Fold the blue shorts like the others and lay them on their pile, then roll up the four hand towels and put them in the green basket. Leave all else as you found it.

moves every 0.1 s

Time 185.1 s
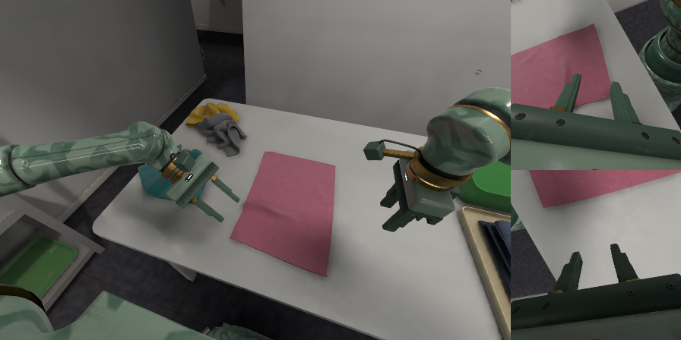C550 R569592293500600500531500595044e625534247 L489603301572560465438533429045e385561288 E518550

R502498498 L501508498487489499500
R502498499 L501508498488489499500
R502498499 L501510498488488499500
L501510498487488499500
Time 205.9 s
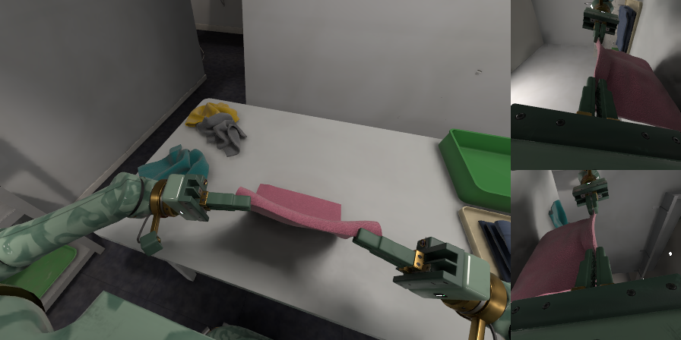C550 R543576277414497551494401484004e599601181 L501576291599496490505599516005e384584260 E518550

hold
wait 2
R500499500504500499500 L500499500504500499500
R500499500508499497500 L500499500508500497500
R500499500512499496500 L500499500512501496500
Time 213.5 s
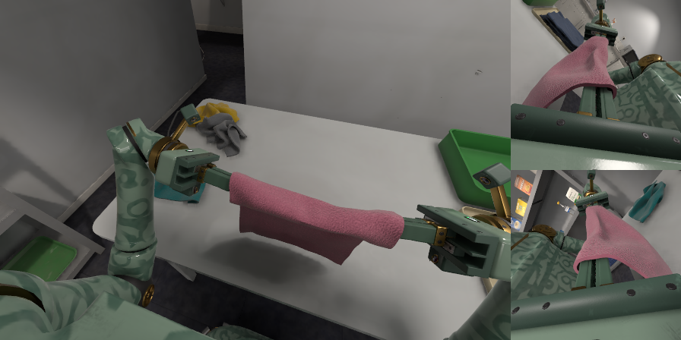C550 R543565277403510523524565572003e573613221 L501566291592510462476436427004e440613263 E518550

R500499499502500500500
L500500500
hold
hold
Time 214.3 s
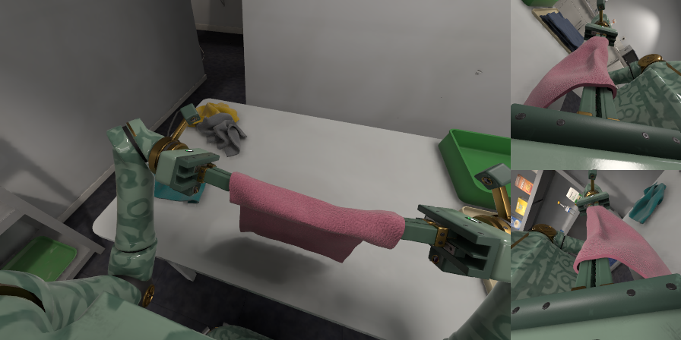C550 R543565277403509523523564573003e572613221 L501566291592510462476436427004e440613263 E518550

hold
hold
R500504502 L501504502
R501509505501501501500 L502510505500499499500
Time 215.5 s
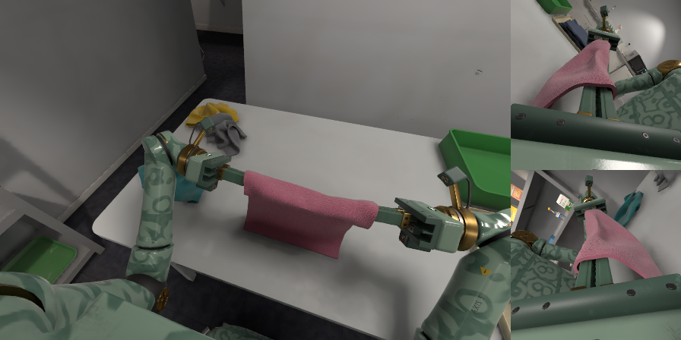C550 R547581292405509529528564572003e566614223 L506582306594509467480436426004e448614261 E518550

R506515519500502498500 L506515519501497502500
R506516518499502497500 L506517518501497503500
R506518518499502495500 L506517518501499504500e510497508
R505519517499501494500 L505518517502500506500
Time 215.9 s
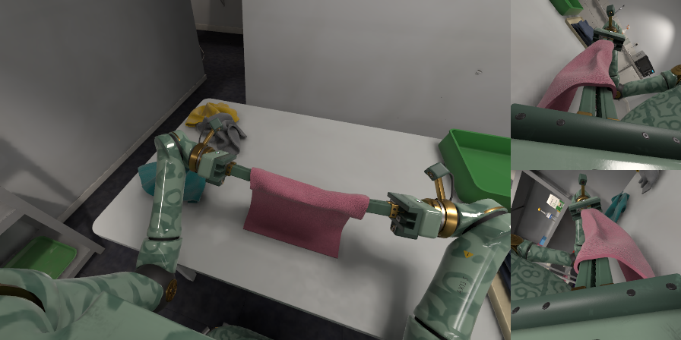C550 R550588300406514530532563570003e566612228 L509589314594514469484436424004e452612265 E518550

R505519516498500493500 L505519517503499507500
R505519516498500492500e500495513 L505520516503499507500
R506519516498501493500 L505519516502500507500
R505520516498501493500 L505519516502500507500
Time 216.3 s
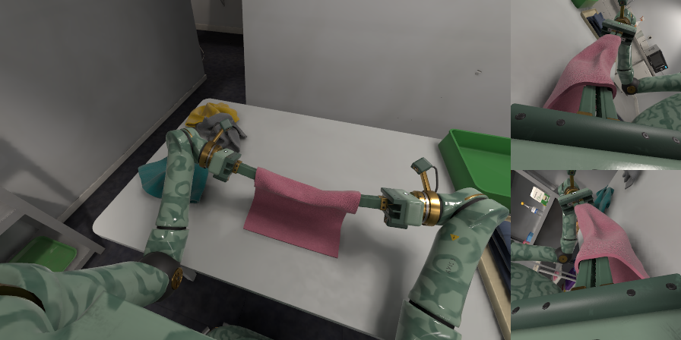C550 R552597307408524530538562568003e566610233 L511598321592524469491438422004e454611270 E518550

R505521515498501492500 L504519516502499507500
R505520515498500492500 L504520515503499507500
R505520515498500493500 L504521515503500507500
R505520515498500493500 L505520515502500507500e513493510
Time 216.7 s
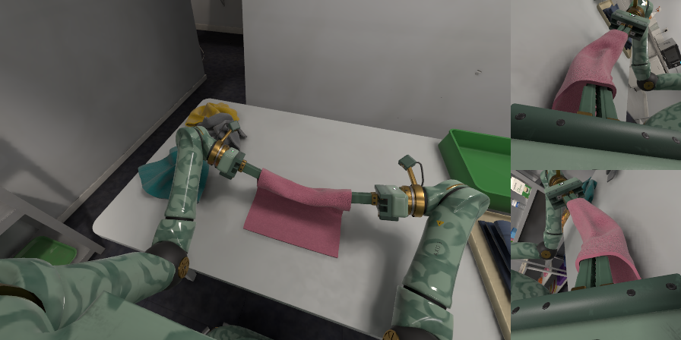C550 R555606314410534528544560566003e566608239 L513607328589534470497440420004e457608274 E518550

R506521515498501493500 L504521515502499507500e515493509
R506521514498501492500 L504521515503499507500e515493508
R505521514498501492500e499494512 L504521515503500507500
R504521513498501492500 L504520514502500507500
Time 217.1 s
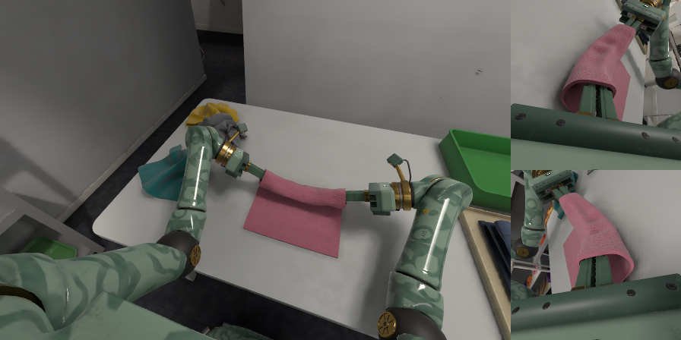C550 R557615321415544527550558564003e565605244 L515616334585544472502442418004e463605278 E518550

R504517510498501494500 L503517511502499506500
R503511507499500496500 L502511507502499504500
R501505503 L501505503
hold
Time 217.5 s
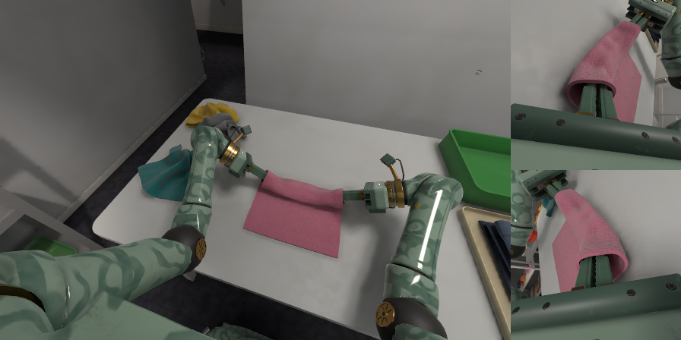C550 R558619323417548527553556563003e565603248 L516620337583548473505444417004e466603280 E518550

R500500500500501499500
L499499499500500501500
hold
R500499499
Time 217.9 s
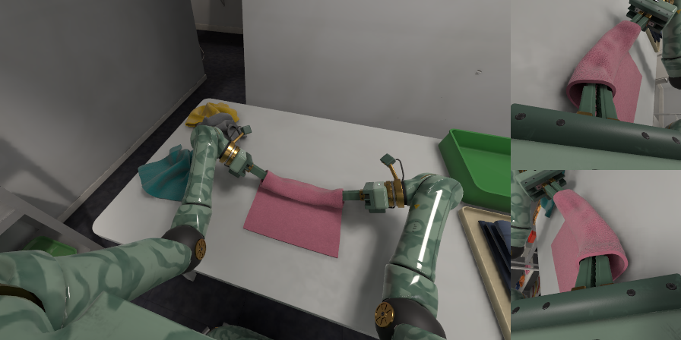C550 R558619324417549527554556563003e564603248 L516620337583549473506444417004e466603280 E518550

R500499499500500500510
R500501499500500500509
R501503499 L500500500
R504500498
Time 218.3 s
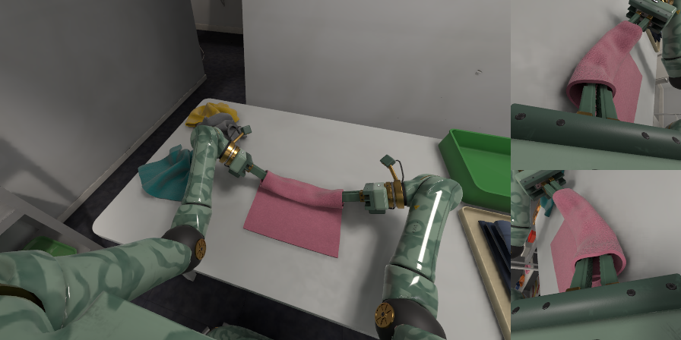C550 R558620323417549527554556563012e564603247 L516620337583549473506444417004e466603280 E518550

R507497497
R509495497
R509496497
R510496497
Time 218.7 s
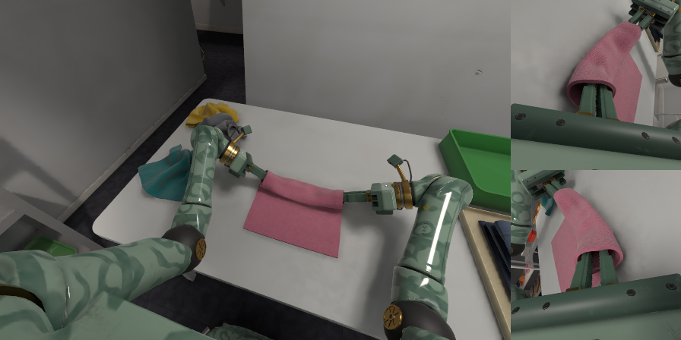C550 R562619322417549527554556563012e568603247 L516620337583549473506444417004e466603280 E518550

R509496496
R509496496
R509496497
R509496497
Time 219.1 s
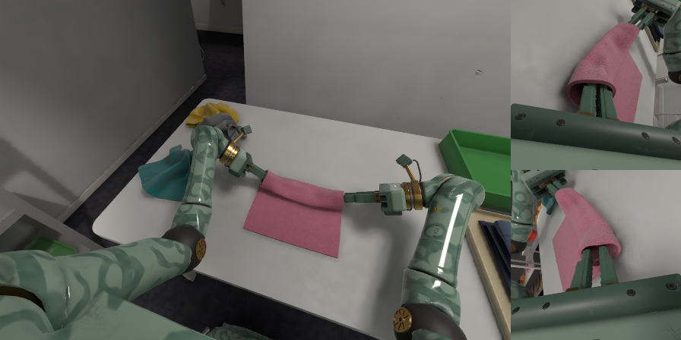C550 R566617321417549527554556563012e572603246 L516620337583549473506444417004e466603280 E518550

R509496497
R509496496
R510496496
R509496497
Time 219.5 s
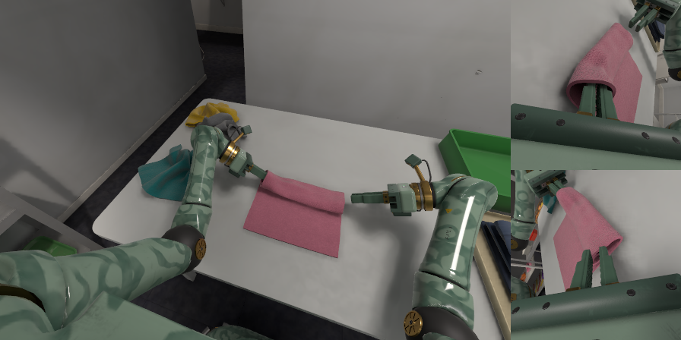C550 R570616319417549527554556563012e576603244 L516620337583549473506444417004e466603280 E518550

R509496497e506498500
R507497497
R505498498
hold
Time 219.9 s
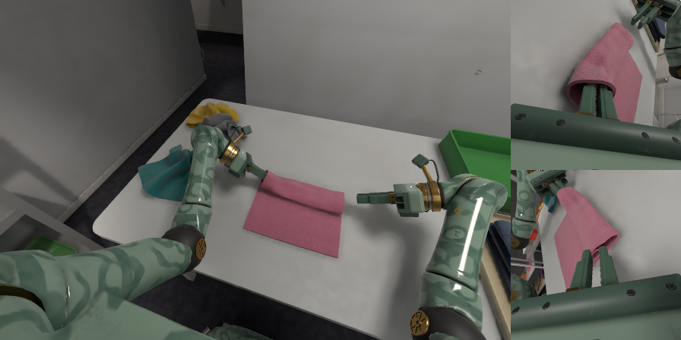C550 R573615319417549527554556563012e578603244 L516620337583549473506444417004e466603280 E518550

hold
hold
R500498500497502500500
R499496501494504499503
R498494502491507498500
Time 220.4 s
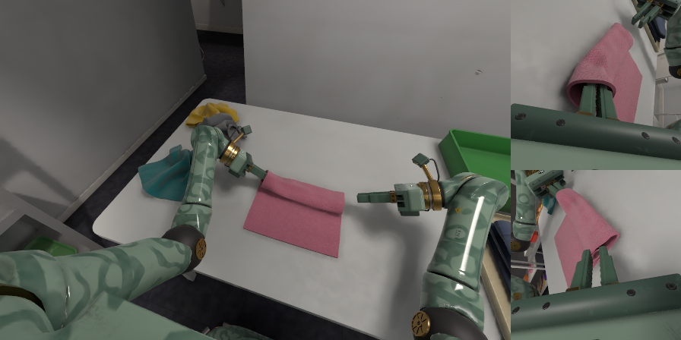C550 R573614319418550528556559559012e579603244 L516620337583549473506444417004e466603280 E518550

R498493503489510498506
R498492504488511498500
R497492504487510498500
R497493504487510497500
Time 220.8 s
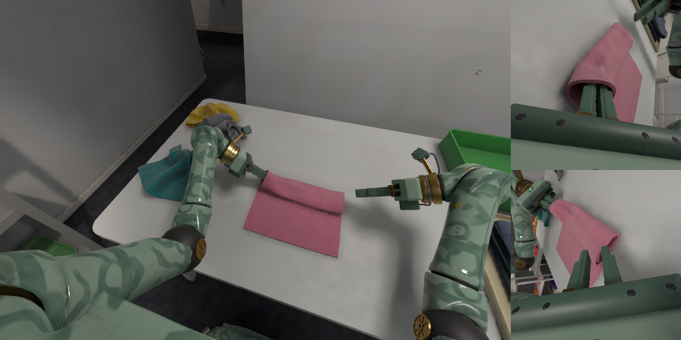C550 R572611320424558530565566539018e580603244 L516620337583549473506444417004e466603280 E518550

R498493504487510497504
R498494503487510498500
R497494503487511498503
R497494503488511498500
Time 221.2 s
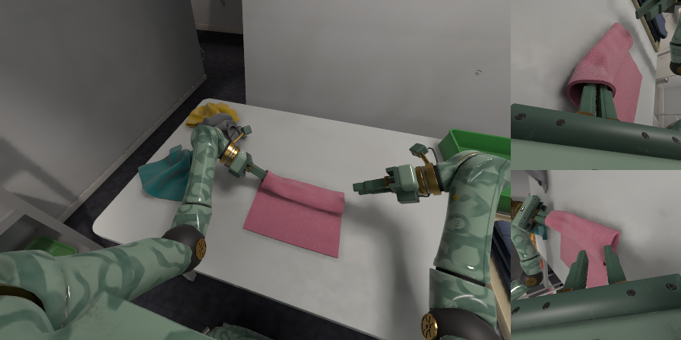C550 R571609322431566529571569514025e582601244 L516620337583549473506444417004e466603280 E518550

R497495503488510498500
R497496503487510498500
R497496503487510497504
R497496503487510497500
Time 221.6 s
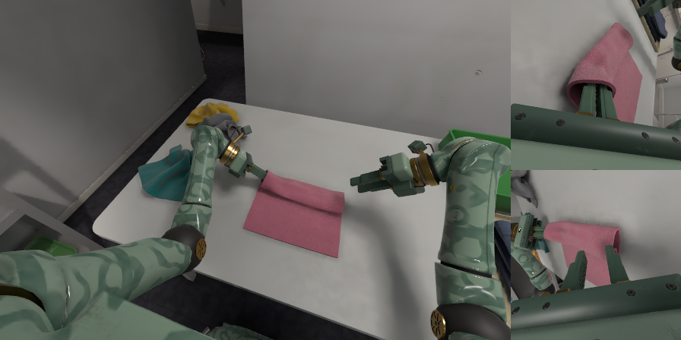C550 R569607324437573525574567490029e586598246 L516620337583549473506444417004e466603280 E518550

R497497503488510498503
R497498503488511498500
R496499503487511498500
R496499503488511497500
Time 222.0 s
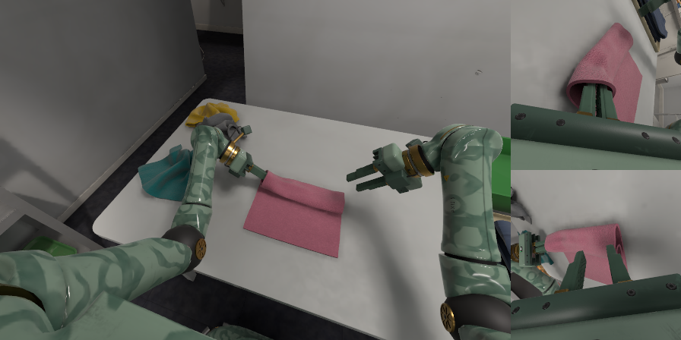C550 R568606325443580520572560466032e589595249 L516620337583549473506444417004e466603280 E518550

R496500503490512497504
R495500504493513497500
R495500505494514496500e495500503
R495500505494515496500e494500504
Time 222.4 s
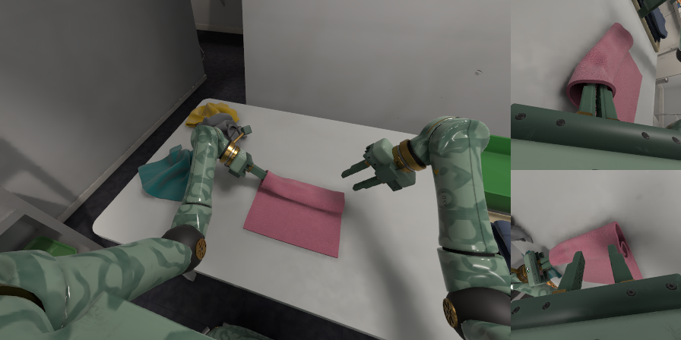C550 R566607327451585520566551445036e589593251 L516620337583549473506444417004e466603280 E518550

R495501505494515496504
R494501506494515496500
R494501506494515496500
R493501506494515496500
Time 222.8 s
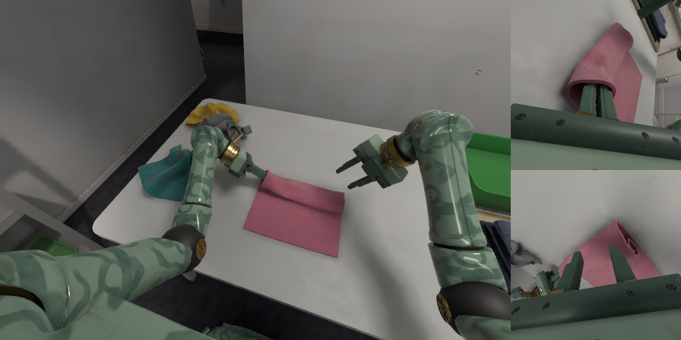C550 R564607330461589522554542427040e587592253 L516620337583549473506444417004e466603280 E518550

R494501505494515495504
R494501505494515495500
R494502505494515496500
R494503506494515496500e490496509
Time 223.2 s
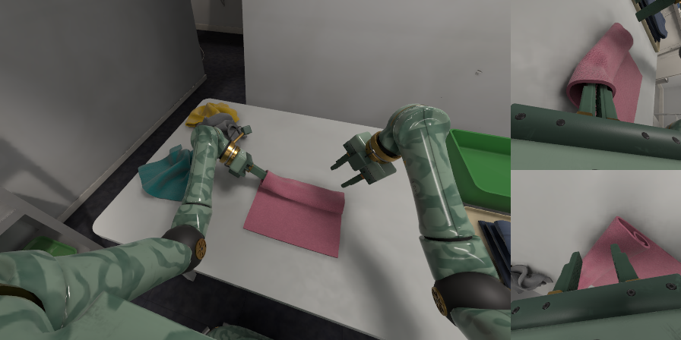C550 R561608332471593521538531413044e586590256 L516620337583549473506444417004e466603280 E518550

R494502506494514496505
R493502505494514496500
R493503504494515496500
R494503504494515496500
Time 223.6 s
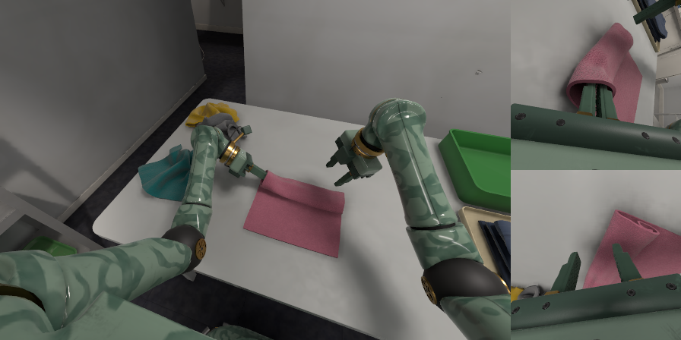C550 R558610335481597517519521404049e582588261 L516620337583549473506444417004e466603280 E518550

R495503504494515495504
R495503504494515495500
R495504503494515496500
R495504503494515496500
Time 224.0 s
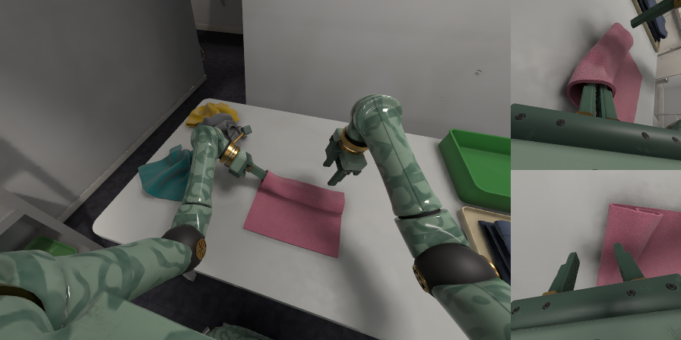C550 R556611337490599511498511401053e578584265 L516620337583549473506444417004e466603280 E518550

R496505502494515496504
R496505502495514496500
R497506502495514496500
R497510501495512497500
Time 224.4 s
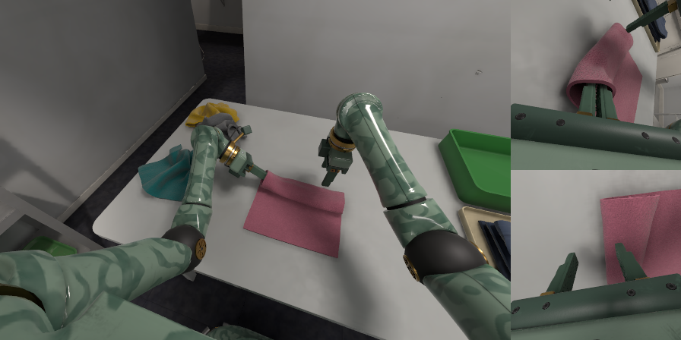C550 R554614338498600504476503403057e574581269 L516620337583549473506444417004e466603280 E518550

R498515501497508498500
R498517501499504499500
R499516500
R500510499
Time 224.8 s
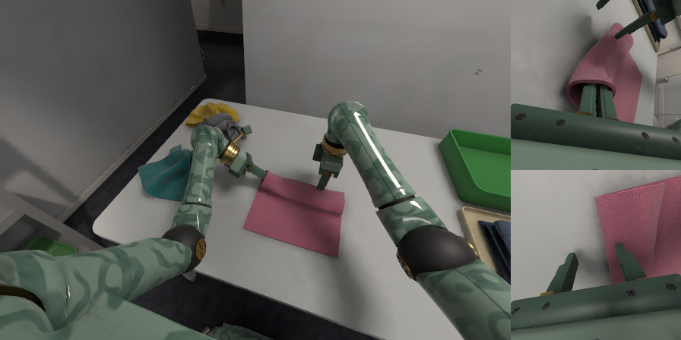C550 R554621338499600500469500405057e572581269 L516620337583549473506444417004e466603280 E518550

hold
hold
hold
R500500500
R500501500
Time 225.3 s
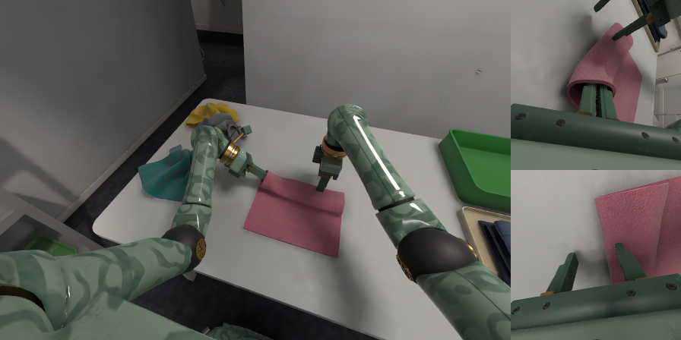C550 R554622338499600501469500405057e572581269 L516620337583549473506444417004e466603280 E518550

R500502500
R499503499
R499503499
R500503499
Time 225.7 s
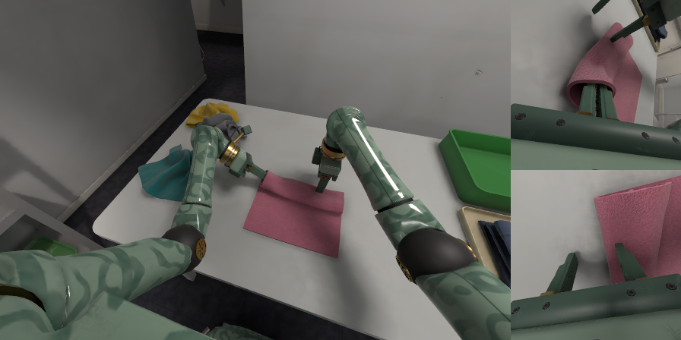C550 R554623338499600501469501405057e572581269 L516620337583549473506444417004e466603280 E518550

R500503500
R500503500
R500502500
R500503499
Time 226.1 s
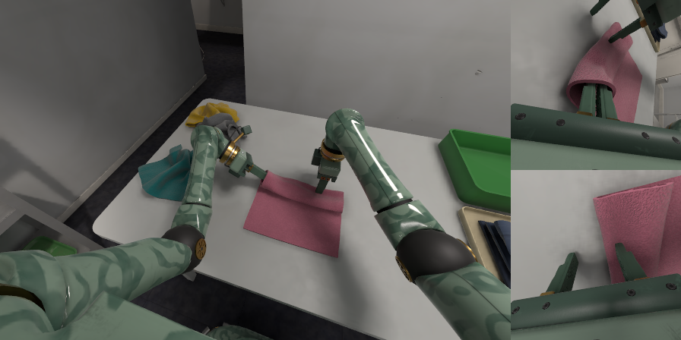C550 R554625339499600501469500405057e571582269 L516620337583549473506444417004e466603280 E518550

R500499499
hold
hold
hold
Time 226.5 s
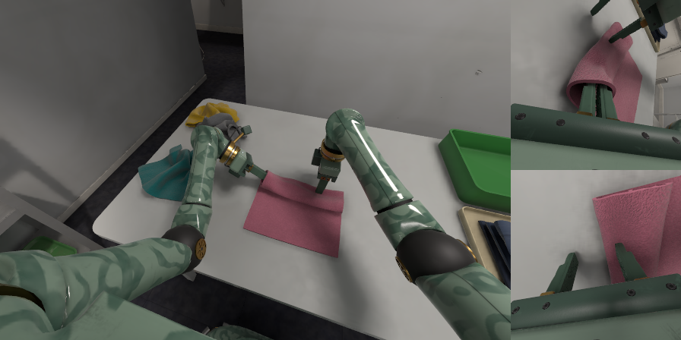C550 R554625338499600501469500405057e572582268 L516620337583549473506444417004e466603280 E518550

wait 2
L500501500500500500508
L499503500
L496500501
L492497502
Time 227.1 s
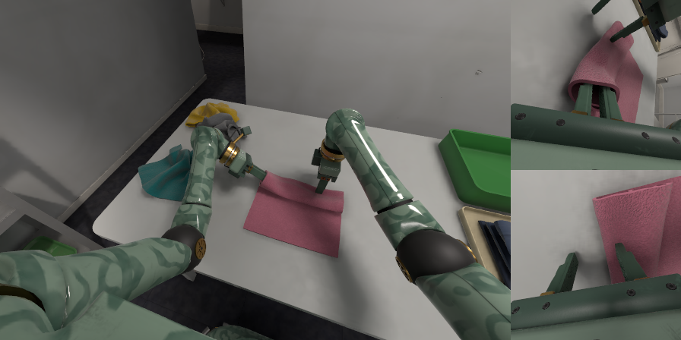C550 R554625338499600501469500405057e571582268 L515621337583549473506444417012e465603281 E518550

L490495503
L490495502
L490496503
L490496503
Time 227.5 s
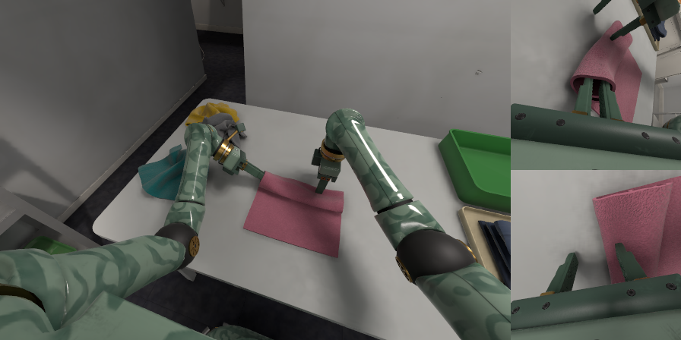C550 R554625338499600501469500405057e572582268 L511619339583549473506444417012e462603282 E518550

L490496503
L490496502
L490495502
L490496503
